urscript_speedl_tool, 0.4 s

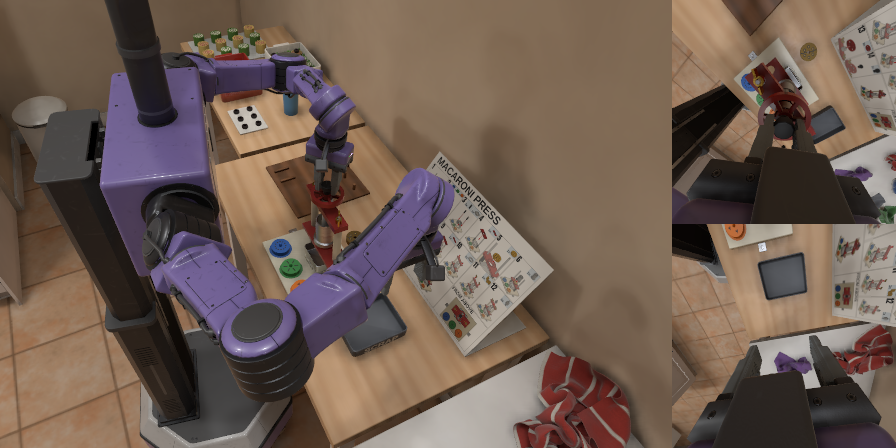R 157 717 523, -1 100 0, 90 1 44, 70. L 17 759 812, -1 100 -1, 93 1 -37, 28. Base. Camera 1825, 4 74 67, 100 -5 0

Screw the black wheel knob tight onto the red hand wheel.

speedl(in_tool([0.000, 0.000, 0.000, 0.00, 0.00, 0.00]), a=5) # right
rq_move(66) # right
speedl(in_tool([0.000, -0.001, -0.001, 0.00, 0.00, 0.01]), a=5) # left
rq_move(151) # left
set_base([0.000, 0.000, 0.000])
